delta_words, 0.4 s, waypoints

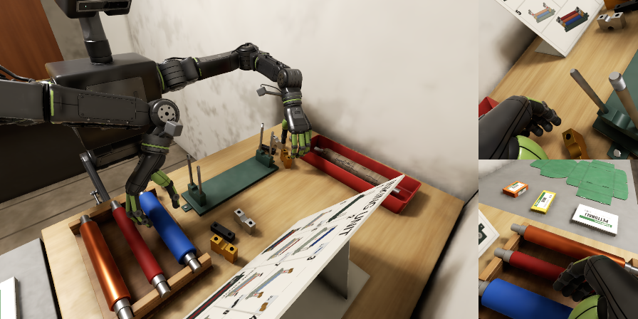R -165 420 355, 37 90 -24, -75 14 -65, 54, tips 15 13 124, 21 81 126, 4 82 125, -13 82 122, -28 84 110. L 182 435 659, -1 100 1, -26 -1 97, 74, tips 15 -2 125, 21 -91 126, 4 -91 125, -13 -92 122, -27 -93 108. Base. Camera 1321, 2 60 80, 100 -3 0

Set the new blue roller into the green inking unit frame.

R right 2 down 42 near 1t500500500i500499500m500500500r500500500l500500500 L right 0t500500500i500500500m500500500r500500500l500500500 B500500500
